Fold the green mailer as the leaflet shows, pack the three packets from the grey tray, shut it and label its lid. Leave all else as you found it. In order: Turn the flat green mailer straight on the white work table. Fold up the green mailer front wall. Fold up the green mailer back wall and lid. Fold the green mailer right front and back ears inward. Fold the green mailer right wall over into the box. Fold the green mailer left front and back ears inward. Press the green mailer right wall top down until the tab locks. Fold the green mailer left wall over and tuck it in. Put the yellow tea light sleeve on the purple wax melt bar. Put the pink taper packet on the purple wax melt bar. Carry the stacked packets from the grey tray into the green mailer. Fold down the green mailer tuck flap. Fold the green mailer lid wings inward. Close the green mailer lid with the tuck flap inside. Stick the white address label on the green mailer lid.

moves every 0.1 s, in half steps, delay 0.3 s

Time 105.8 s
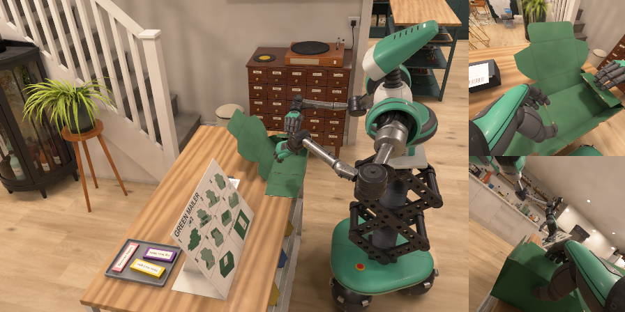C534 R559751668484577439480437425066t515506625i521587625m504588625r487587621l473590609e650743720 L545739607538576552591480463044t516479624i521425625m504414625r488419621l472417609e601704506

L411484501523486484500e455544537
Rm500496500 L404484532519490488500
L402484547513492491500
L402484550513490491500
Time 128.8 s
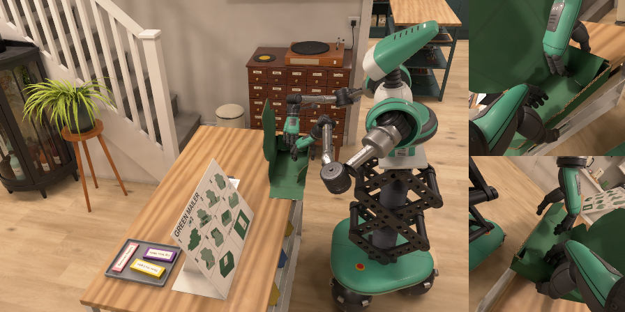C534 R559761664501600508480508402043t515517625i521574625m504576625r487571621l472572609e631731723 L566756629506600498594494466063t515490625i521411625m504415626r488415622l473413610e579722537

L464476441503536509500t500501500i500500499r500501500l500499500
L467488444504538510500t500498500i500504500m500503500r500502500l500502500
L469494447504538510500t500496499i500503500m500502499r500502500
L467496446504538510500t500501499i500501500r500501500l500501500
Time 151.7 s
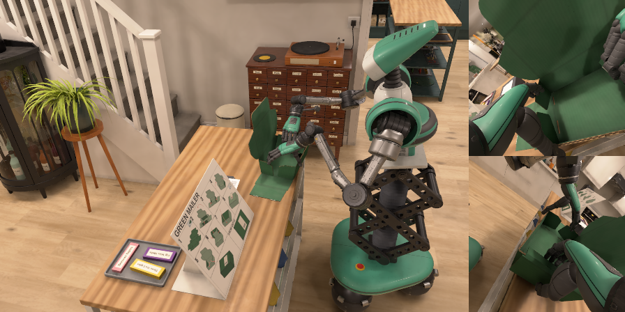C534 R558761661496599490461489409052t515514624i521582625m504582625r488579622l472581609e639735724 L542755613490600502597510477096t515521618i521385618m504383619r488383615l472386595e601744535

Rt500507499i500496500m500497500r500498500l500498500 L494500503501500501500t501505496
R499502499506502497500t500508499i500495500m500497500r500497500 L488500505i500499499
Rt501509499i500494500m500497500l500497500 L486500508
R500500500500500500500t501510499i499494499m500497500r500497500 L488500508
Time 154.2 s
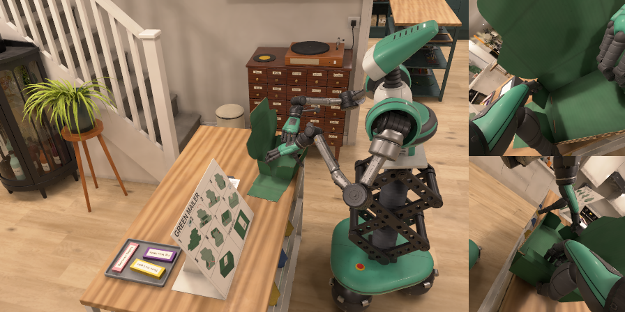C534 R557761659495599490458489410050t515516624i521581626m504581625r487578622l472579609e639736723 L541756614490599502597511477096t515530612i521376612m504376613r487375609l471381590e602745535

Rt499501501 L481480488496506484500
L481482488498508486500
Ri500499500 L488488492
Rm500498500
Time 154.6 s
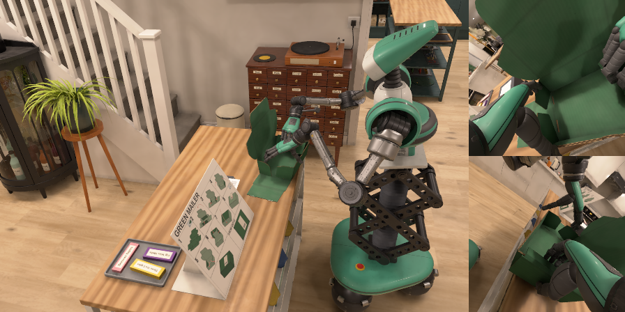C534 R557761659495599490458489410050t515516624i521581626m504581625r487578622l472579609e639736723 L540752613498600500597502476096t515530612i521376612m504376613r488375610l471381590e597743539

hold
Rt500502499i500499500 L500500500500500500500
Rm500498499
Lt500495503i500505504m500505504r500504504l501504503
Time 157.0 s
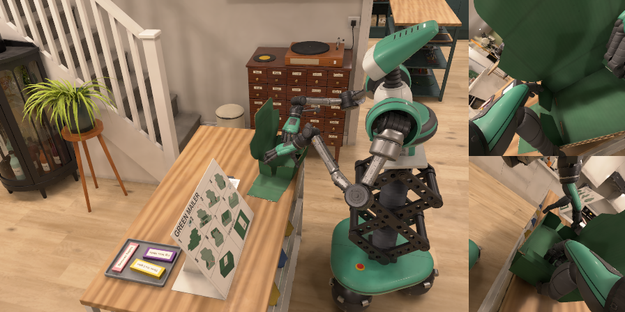C534 R557761659495599490458489410048t515517624i521580626m504579625r487578622l472579609e639736723 L538754611489599503595512472096t515525616i521382617m504381617r488381614l473387596e602744533

Rt500501499 Lt499499499
Lt500500499
Lt501500500i500502501m500504502r500502501l499499499
L500506500500500500500t501496503m500503501r500506504l499503502
Rt500501500 L500508500t501489505i500505502m500504501
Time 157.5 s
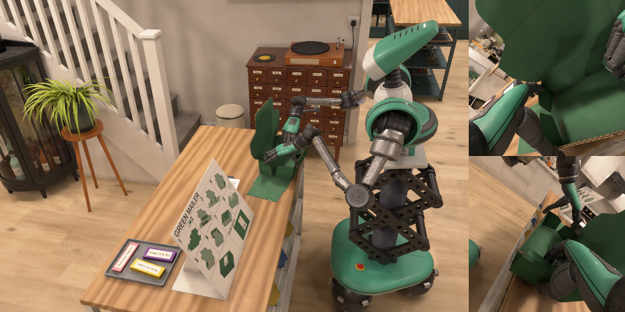C534 R557761659495599490458489410048t515517624i521580626m504579625r487578622l472579609e639736723 L538754611488599504595513472096t513524616i521382617m504381618r488381614l473387596e603744532

L499508501501500501500t502478507i500510503m500507501
L497506500501500501500t502471507i499513504m500509502
Rt500502501m500500501 Lt502477504
Lt501482502i500506502m500506502r500501500
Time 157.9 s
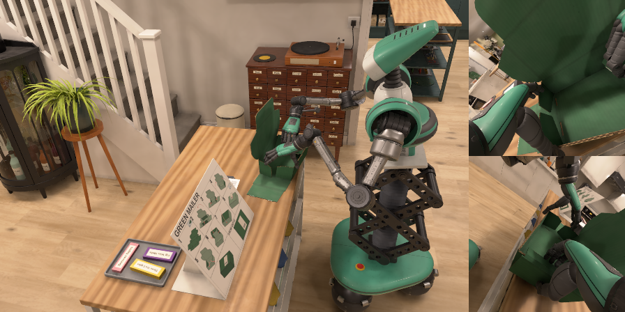C534 R557761659495599490458489410048t515516623i521580626m504579625r487578622l472579609e639736723 L538754611487599504595514472096t514521618i521385618m504382618r488386618l473392600e603744532

Lt500490501i500507503m500508504r500502501l499498499
Lt500530493i501489498m500495501r499498499l499495497
Lt500538491l500496497
Lt500527492r500498499l500497498
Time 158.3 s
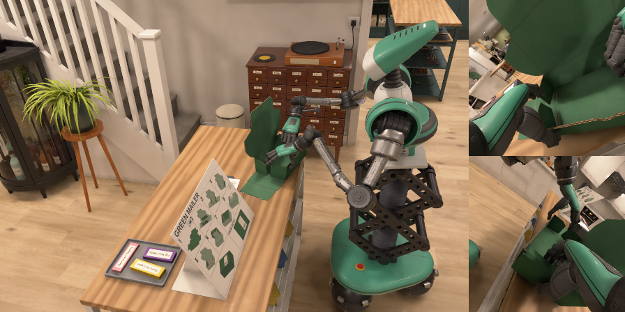C534 R557761659495599490458489410048t515517624i521581626m504579625r487578622l472579609e639736723 L537755611486599504595515472084t516493624i520398622m504391620r488387618l473393601e604744531

Lt500504498
Rm500500499 Lt500495501
Rt500500499
L501498499
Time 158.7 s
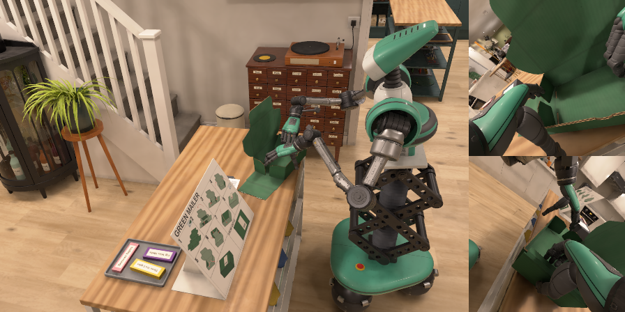C534 R557761660495599490458489410048t515517625i521581626m504579626r487578622l472579609e639736723 L537755611486599504595515472096t515525617i521388620m504387621r487386618l472390598e604744532

L501494499501500501500
L501494499
L501496499
hold
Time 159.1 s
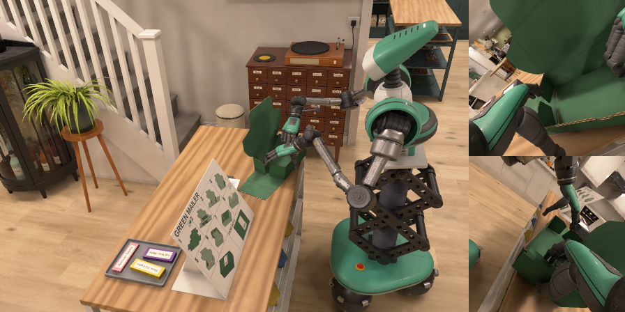C534 R557761659495599490458489410048t515517624i521581626m504579625r487578622l472579609e639736723 L537755611486599504595515472096t515520619i521387620m504386621r488386618l472389597e604744532

hold
hold
R497504494510504496500t500500501r500498500l500499500 L499466499500502500500
R496508490520508489500t500507500i500496499m500499500r500497500l500498500 L499434496500504500500t500498502i500503502m500503502r500503502l500508505
R497510494524506488500 L493430487500516500500t500492505i500505503m500505503r500505503
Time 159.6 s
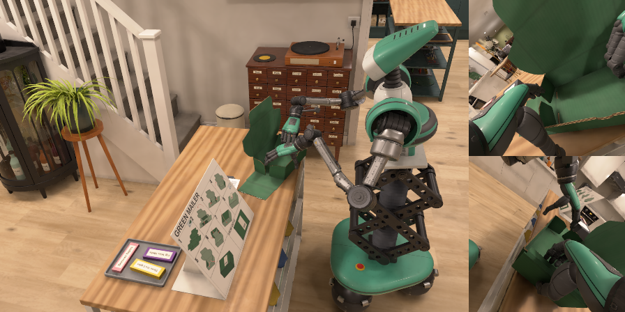C534 R557761659495599490458489410048t515517624i521581626m504579625r487578622l472579609e639736723 L538754611485599505595515472096t515520618i521387620m504386621r488386618l472389597e604744531

R500512500524502488500t501509499i499496500m500498500r500498500 L490452477499526499500t500494503i500506503m500506503r500506503l500506504
R501514504524500488500t501508499i499495500m500497500r500498500l500498500 L487468471497534497500t500494503i500506503m500506502r500506502
R503514506524500488500t500508499i500493500m500497500r500498500 L488476470497534497500t500496501i500502501m500501500r500505501
R504516507523500490500t500508499i500493499m500496500r500498500l501498500 L488480470499534499500t500486504i500506502m500503500
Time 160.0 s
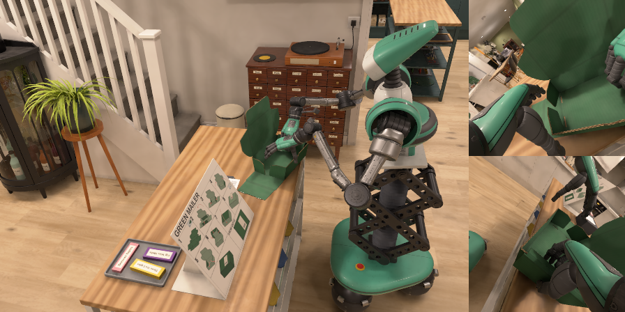C534 R556762659502600502455503411044t515520624i521579625m504579625r487575622l472577609e634735722 L537744609486599506593515465096t515516622i521391622m504390624r488390620l472396602e600741531

R505518512520500489500t500504500i500495500m500497500 L487482471500534497500t500497501i500502501m500501501
R507520513t500502500 L488482473499534496500t500502500m500502501
R508520514504500496500t500504499i500496500 L487480474497534497500
R508522514i500497500m500498500 L487480474499534499500
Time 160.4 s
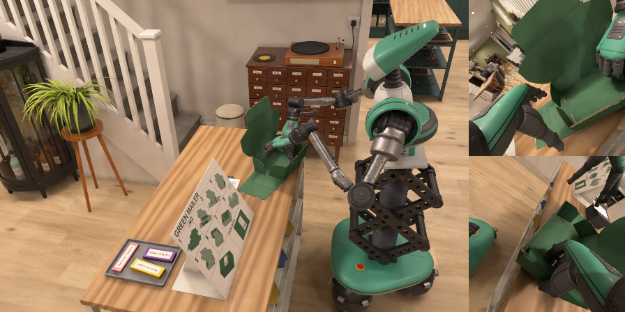C534 R557763660507598516455518412039t515523624i521577625m504577625r487573622l472575609e628732719 L535739604488599507584513447096t515509624i521397625m504394625r488395621l472397603e600736524

L488482476499532499500
R504520510503500497500 L491490484499522499500
L495496494
hold
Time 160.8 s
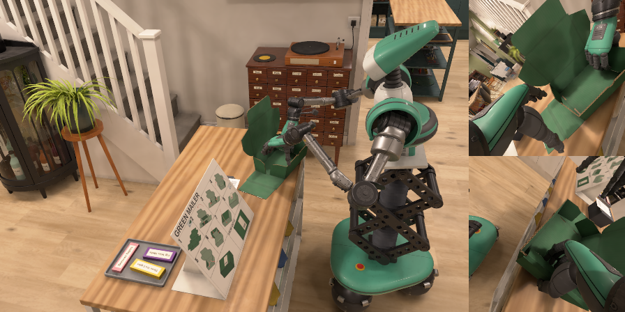C534 R557763661509598519456521413039t515522624i521576625m504577625r488572622l473575609e628732719 L533735597492599508566511426096t515511623i521397625m504395625r488395621l472397603e600731520

hold
hold
hold
L498500504
L498498504
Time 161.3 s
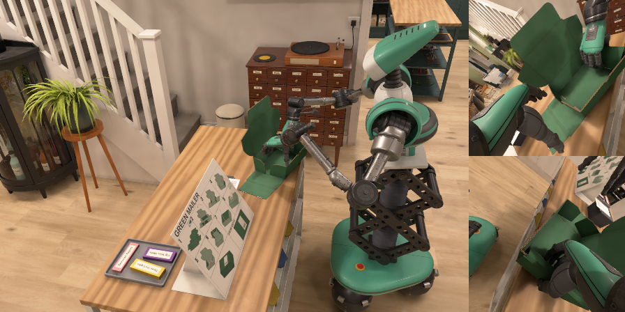C534 R557763661509598518455520413039t515522624i521576624m504577625r488572622l473575609e628732720 L532734596493599508561510421096t515511623i521397625m504395625r488395621l472397603e599730519

hold
R503512506 L499500501
hold
hold
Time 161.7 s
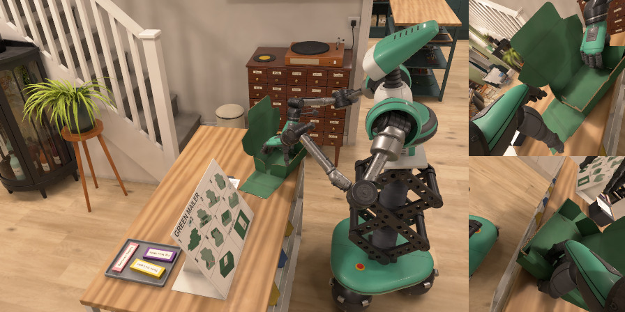C534 R557764661509598519456521413040t515522624i521578625m504576625r487573622l473575609e628732720 L532734596493599508561510421096t515511623i521397625m504395625r488395621l472397603e599730520

R503508506493504504500t500502500i500498500m500500501
R500504506480508511500t500501500i500499500m500499500
R500500506473510515500t500499500i500501500m500501500r500501500l500501500
R498496504471512516500t500499500i500502500m500502500r500502500l500502500
R497494503471512516500t500498500i500503500m500503500r500503500l500503500
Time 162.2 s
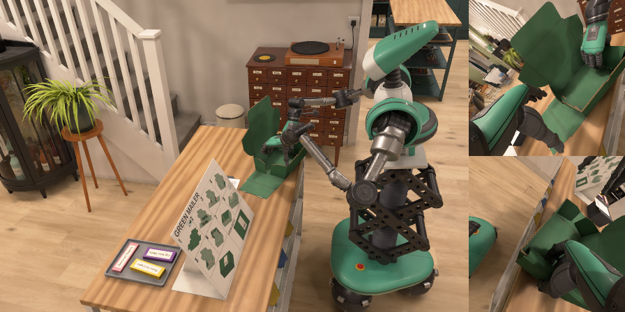C534 R557764661507599515454517413041t515521624i521578625m504577625r487573622l473575609e629732720 L532734596493599508561510422096t515511623i521397625m504395625r488395621l472397603e599730520

R497494500473510515500t500500501i500498500m500497500r500499500l500498500
R499498501490506507500i500496500r500499500l500496500
R501502504507502496500t500501500m500495500
R501504504519500488500i500496500m500501500l500496500
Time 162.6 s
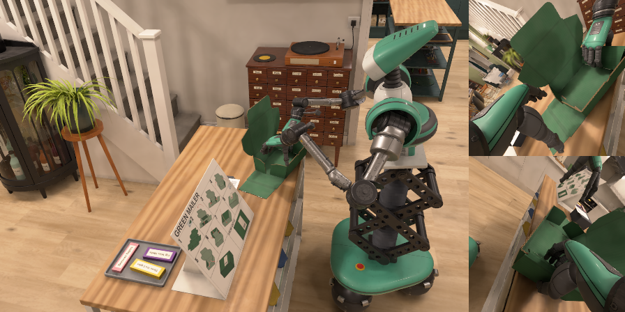C534 R557764661497600495447494416047t515518624i521580625m504579625r487576622l473577609e639736724 L532734596493599508561510422096t515511623i521397625m504395625r488395621l472397603e599730520

R503506503523500484500i500496500l500496500
R503508503529500481500t501507499i500498500m500499500r500498499l500501500
R504508504530500480500t501508499i500498500m500497500
R503506503530500480500
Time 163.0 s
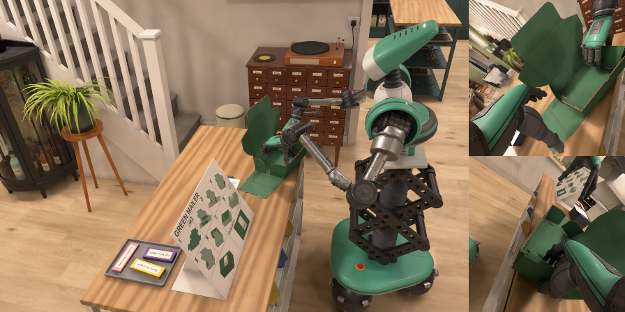C534 R557764662500600500445500416043t515518625i521575625m504577625r487575622l473571609e639735724 L532734596493599508561510422096t515511623i521397625m504395625r488395621l472397603e599730520

R503506503528500483500t500506499i500497500m500497500
R503506503519500488500t500506499
Rt500507499i500496500
Rt500508499i500495500
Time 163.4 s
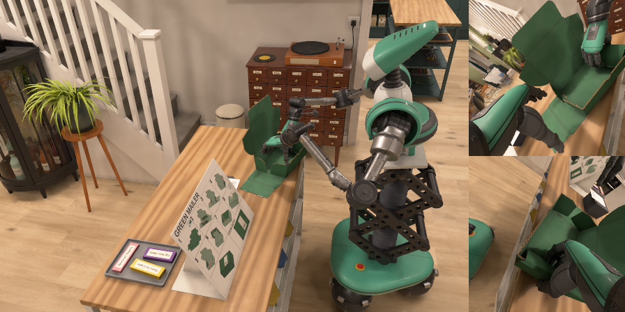C534 R558765663513597519447523419039t515521624i521575625m504576625r487573621l473573609e630732721 L532734596493599508561510422096t515511623i521397625m504395625r488395621l472397603e599730520

Rt500509498i500494499m501496499
Rt500510498i500493499
hold
Rt500511498i500492499m500495499r500498500
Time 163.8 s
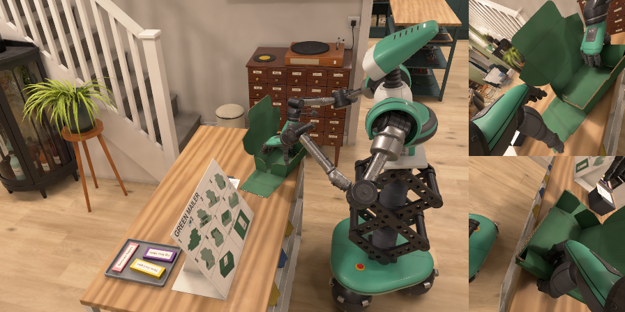C534 R558764663515596523447528420038t515522624i521575625m504576625r487574621l473573609e627731719 L532734596493599508561510422096t515511623i521397625m504395625r488395621l472397603e599730520

Rt500513498
Rt500514497i499491498m500494499
hold
Rt501515497i500490499
R501506504504498496500t501516497i500489499m500493499r500497500 L497490497506496495500t500492501i500504500m500505500r500506500l500504502
R500506508504494496500t501517496 L493476490516490485500t500487501i500510500m500511500r500512500l500508504
R495506515504488496500t501518496i499488498 L491464484523486478500t500488501i500509500m500511500r500513500l500506503
R494506522503484497500t500519495i500487497m501492498r500496499 L492460483526484475500i500506499m500512500r500513500
R492506527503478497500 L491460484526484475500i500508499m500512500r500512500l501505502
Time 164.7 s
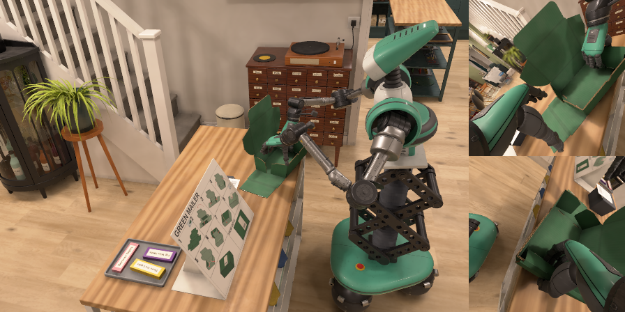C534 R558764663515596524447528420037t515524624i521575625m504576625r487574621l473573609e627731719 L532734596494599509562511422096t515509624i521399626m504397625r488397621l472398604e599730520

R492504529504474496500t500521494i500486497 L491460484526482475500t500497498i500510500m500511500r500505500l501508503
R490504528504474496500 L491462487526482475500t500492499i500509500m500505500r500504500l500509502
R491504522503476497500t499522493i500484497m500492498 L488462490526484475500t500491500m500503500l500507501
R492504518503478497500t499523493r501498500 L485466495526484475500t500496500m500503499l500505500
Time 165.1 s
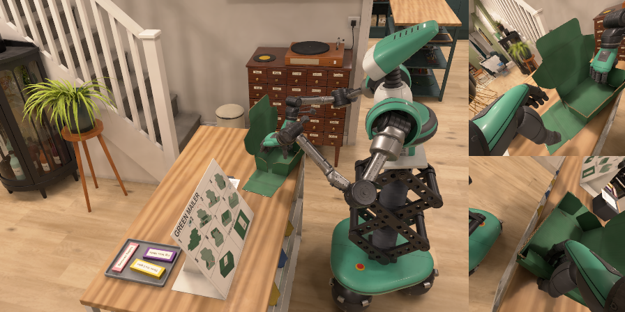C534 R556764668511596525458528414035t516524624i521575625m504575625r487572621l473573609e627730720 L530725593510595529573513433068t515496625i521413626m504415626r488416621l473407608e598730521

R494504514503482497500 L483470502526484475500t500488499i500508499m500505499
R495504510503488497500t499525492i500482496m501492498r500498500 L478474512526484475500t500501500i500501500m500501500
L471478522526484475500t500501500i500498500m500498501
Rt499527491i500481496m500491498r500497500 L466482531526482475500
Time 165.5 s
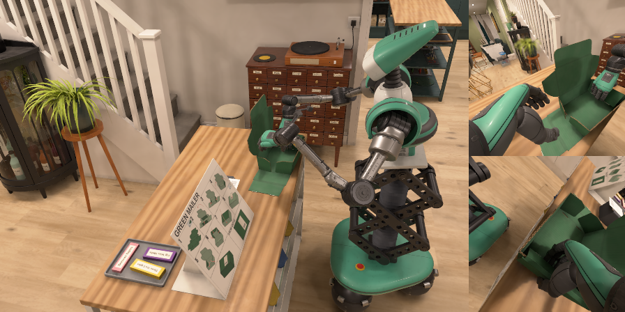C534 R554764672508596527472528408034t517525623i521575625m504574624r488570621l473573609e626728721 L528718592521585547582511444053t515488625i521420626m504420625r488419621l473416609e596730522

L465484536525482477500m500499500
Rt498528490i500480495r501496500 L465486538525482477500
Rt498529489m501491498 L463488540526484475500
L463488540526484475500
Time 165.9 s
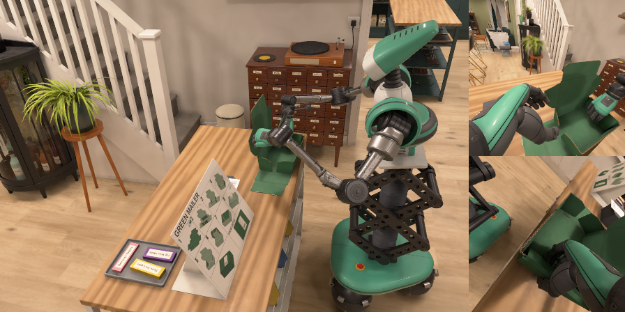C534 R554764673507596528475528408033t517526623i520575625m504573624r487570621l473573609e625728720 L523712598528570565590505456052t515487624i521420626m504420626r488419621l473417609e593731527

R501504501r500498499 L463488540526482475500
L463486540525482477500
L465486541526482475500
Rt498528490i501480495r500496499 L473490533522486482500
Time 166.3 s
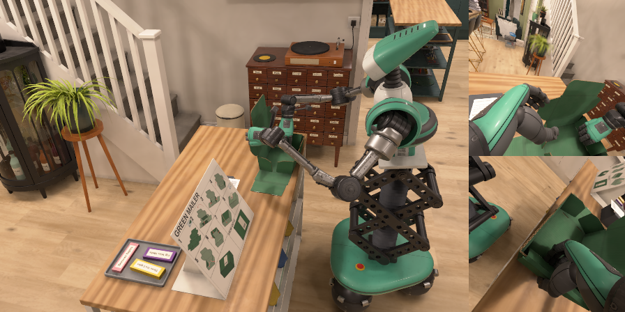C534 R554764673507596528475528408033t517526623i520574625m504573625r488570622l473573609e625728720 L515709606531552579594496466052t515487624i521420625m504420625r488419621l473417609e589733534

hold
L497498503503498497500
hold
Rt497528489
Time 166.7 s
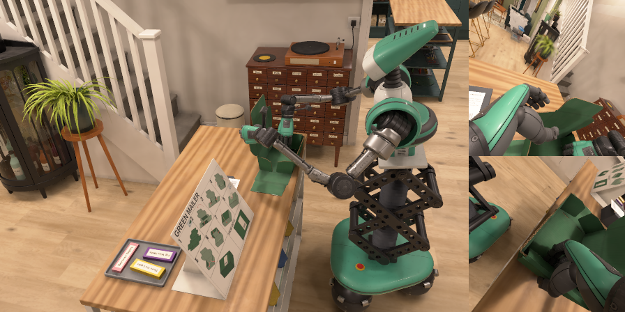C534 R553764673507596528475528408033t517526623i520574625m504573625r487570621l473573609e625728720 L509706614528534590596487475052t515487624i521420625m504420625r488419621l473417609e586735541

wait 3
L500500497
hold
Rt496528490
hold
hold
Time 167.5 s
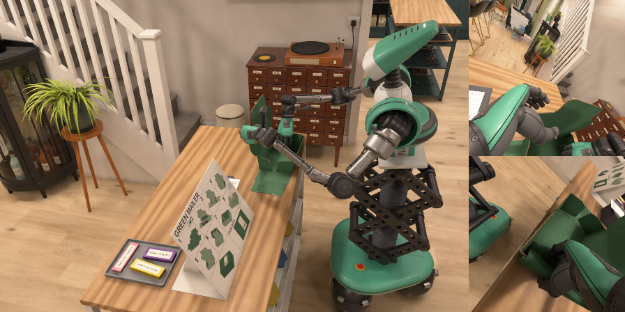C534 R553765673507596528475528408033t516526623i521574625m504573625r487570621l473573609e625728720 L509706614528534590596487475052t515487624i521420625m504420625r488419621l473417609e586735541

L489500532500508500500
L478500564500518500500
L486500584500518500500
L503500582499510501500
L520500580
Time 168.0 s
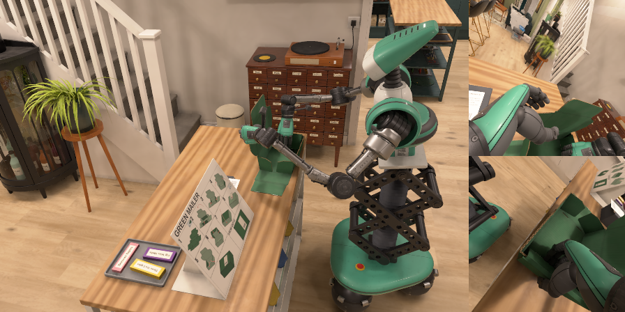C534 R554764673507596528474528408033t516526623i521574625m504573625r487570621l473573609e625728721 L508706615530534589595487473052t515487624i521420625m504420625r488419621l473417609e585734542

L530498573501500501500
L540498540503500503500
L545496504503500506500
Rt495528490r501496499 L549496482504500510500
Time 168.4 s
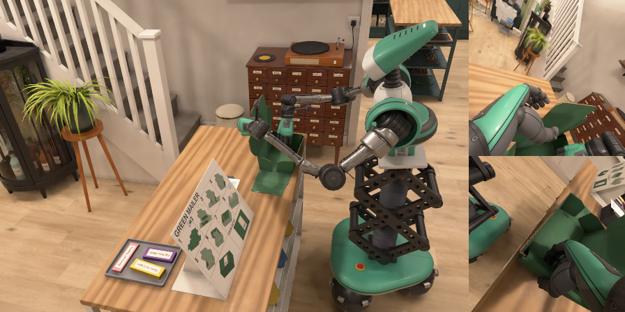C534 R553765673507596528474528408033t516526623i521574625m504573625r487570621l473573609e625728721 L508706631538534586593487465052t515487624i521420625m504420625r488419621l473417609e579732552

L550498478506500516500
L550500481508500517500
L547502483506500516500
L532502490504502510500
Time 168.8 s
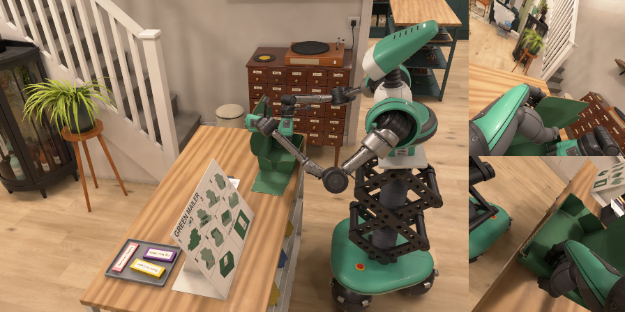C534 R553765673507596528474528408033t515526623i521574625m504573625r487570621l473573609e625728720 L517705635536534587593491465052t515487624i521420625m504420625r488419621l473417609e584736551

hold
hold
Rt499528490i499483496r500496499 L500500500500500500500i500501500
hold
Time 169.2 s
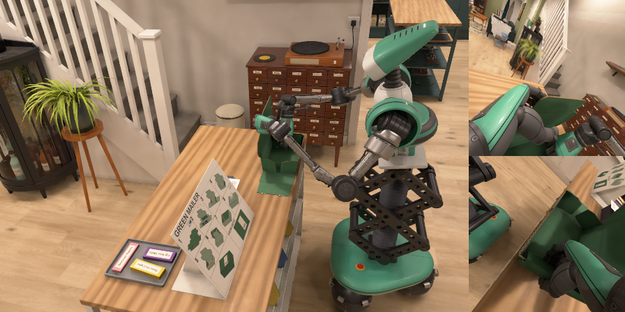C534 R554764673507596527475528407032t513526623i522573624m504573625r488571621l473573609e625728721 L526706632532534588594503465053t515487624i521419625m504419625r488419621l473417609e591742546

hold
R500506500501500499500t499515496i500491498m500495499r500498500
R500506500500500500500t500499500i501500500m500499500r501500500 Lm501502500
R501508501500502500500i500501500m500501500r500501500l500501500
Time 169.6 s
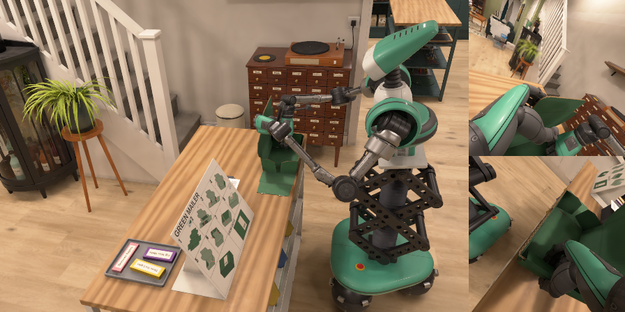C534 R554764673507596527475528407032t513526623i521573624m504573625r488571621l473573609e625728720 L526706632532534588594503465053t515487624i521419626m504419625r488419621l473417609e592742546

R500510503499502499500t500499500i500501500m500502500r500502500l500502500 Li500502500
R500510503497502500500i500502500m500502500r500503500l500503500
R500508503496502501500t502504500i500499501m500499501r500501501l500499500
Rt502507499i500497500m500497500 Lm499501499
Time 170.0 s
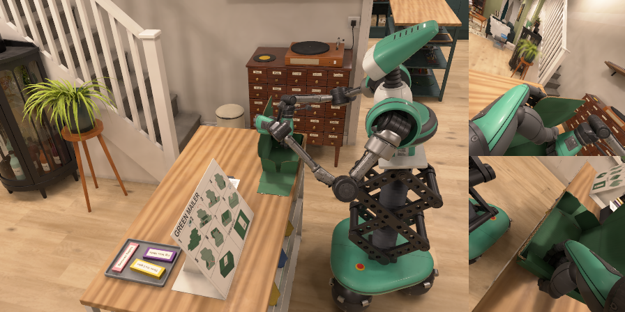C534 R554765673507596526475527407036t514523624i521574624m504574625r488571621l473573609e626728721 L526706632532534588594503465053t515487624i521419626m504419626r488419621l473417609e592742546

R501502504i499495500
R501502504t501508499r500498500 Li500501499
R503500506t501508499i500495499m500496499
R503500506t501509498i500494499r500497499
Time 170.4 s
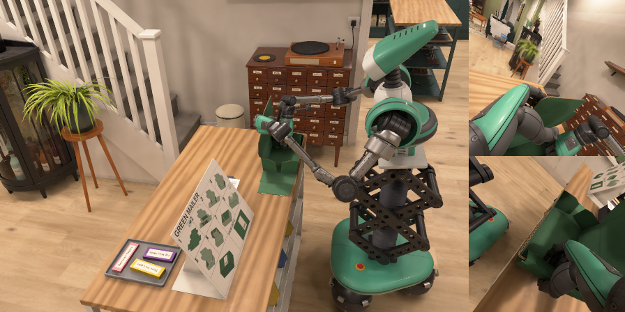C534 R553766673507597523473524407038t514523624i521576625m504576625r488574622l473574609e627729721 L526706632532534588594503465052t515487624i521420626m504420625r488419621l473417609e592742546

R501500507t501510498i500493499m500495499
Rt501511498 Li500500501m500500501
R501500504t501512498i500493499m500495499l500499500
Rt501514497i499492499m500495499
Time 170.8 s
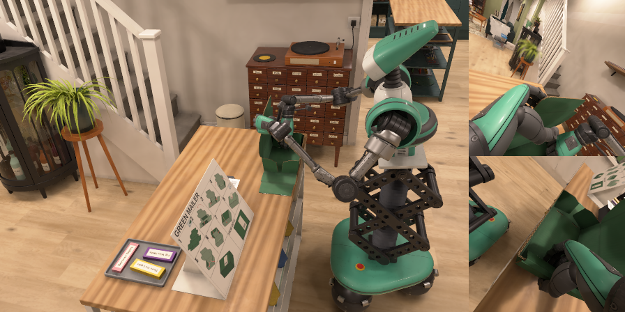C534 R554766674507597523474524407036t514524624i521575625m504576625r488573621l473573609e627729721 L526706632532534588594503465052t515487624i521420625m504420625r488419621l473417609e592742546

Rt501515497i499491499m500494499
R500500500t502516496l500499500
Rt502517496i500490498m500493499r500497500
Rt502518495i500489498l500499500 Lm501500499
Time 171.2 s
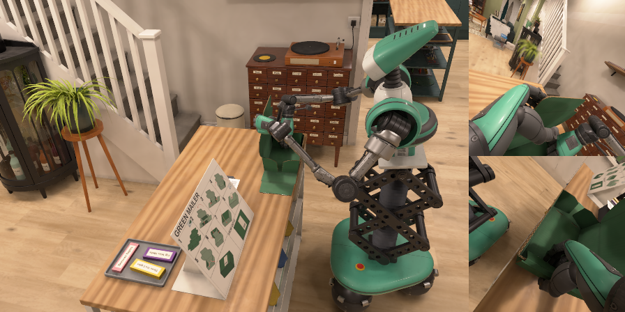C534 R554766674507597523474524407034t514525624i521574625m504575625r488573621l472572609e628729722 L526706632532534588594503465053t515487624i521419626m504420626r488419621l473417609e592742546

Rt502520495i500488498m500492498
Rt502521494r500496499 Li500501499
hold
Rt502523493i499488497 Lm499500500
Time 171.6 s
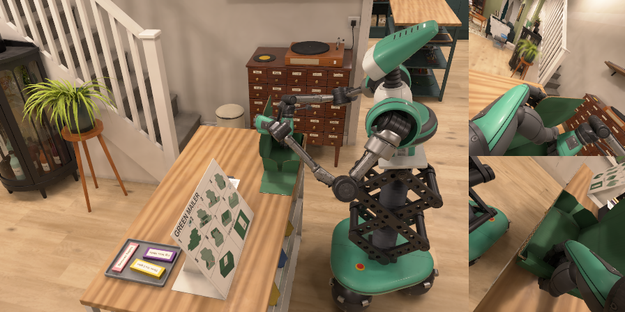C534 R554766674507597523474524407033t514526624i521573625m504574625r488572621l472571609e628729722 L526706632532534588594503465053t515487624i521419626m504419625r488419621l473417609e592742546

R500498500496500501500t501512497i500494499m500496499r500498500 Li500501500
R500492497489500502500t500499500i500501500m500501500r500501500
R499488496483498505500l500501500
R499486493480496505500t500499500i500502500m500502500r500502500l500502500
R499482496479496506500t500499500i500502500m500502500r500502500l500503500
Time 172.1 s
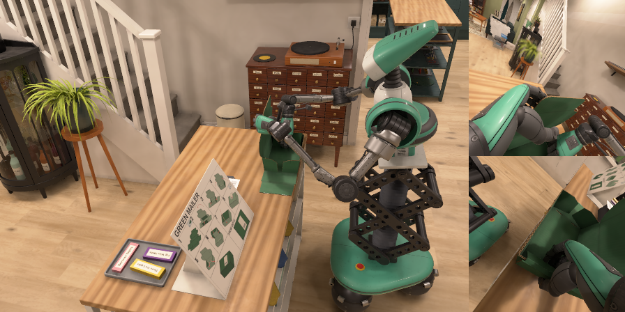C534 R554765674506597522474523406032t514526624i521572625m504573625r488571621l472571609e628729722 L526706632532534588594503465053t515487624i521420625m504419625r488419621l473417609e592742546

R500478500476498506500t500499500i500503500m500503500r500503500l500504500
R500482503483500505500t500503500i500499500m500499500r500499500l500499500
R501496501497502500500t501501500i500497500l500501500 Li500500501
R501508501509500497500i500495500m500495500r500495500l500498500
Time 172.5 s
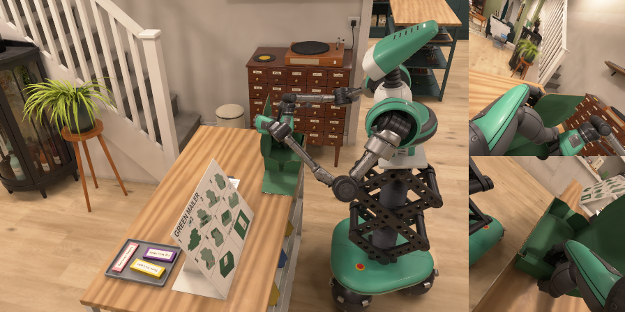C534 R554763673502600509475509404039t514522624i521575625m504576625r488574621l472573610e630730723 L526706632532534588594503465052t515487624i521420625m504419625r488419621l473417609e592742546

R501512501516500496500t501502500i499500500m501500500r500501500
R501512504516500496500t502512497i499496499m500499499r500499500
R501512504516500496500t503525494i499490498m500496499r500498500 Li500500499
R501512504511500498500t504534488i500483496m500491498r500496499
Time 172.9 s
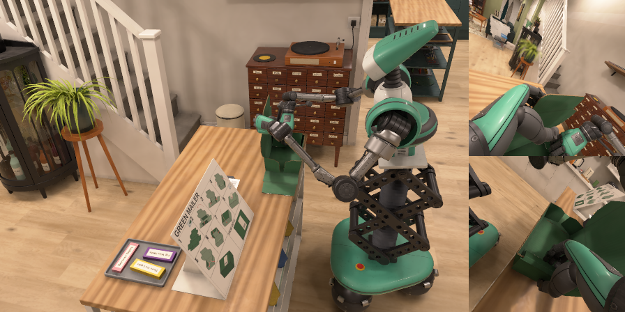C534 R554762673501600504475504403038t514521624i521574625m504575625r488573621l472574610e632731723 L526706632532534588594503465053t515487624i521419626m504419625r488419621l473417609e592742546

R501512504510500496500t503528489i500482495r500495499
R503514506509500497500t502525489i500480494m500490497r500494499l500497500
R504516507509500497500t502524490i499480494m500490497l500496500
R504518510m501490497
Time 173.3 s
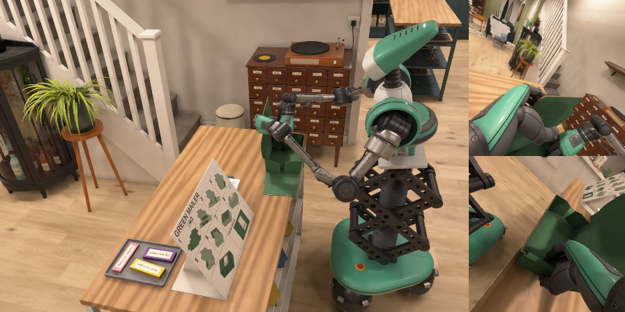C534 R554764674503599514475514404023t515534622i521571625m504572625r488572621l472573610e630729723 L526706632532534588594503465053t515487624i521419625m504419625r488419621l473417609e592742546

R504522510r500495499
R504524513 Li500501501
Rt504526488i500483495m500492498r500497500
hold
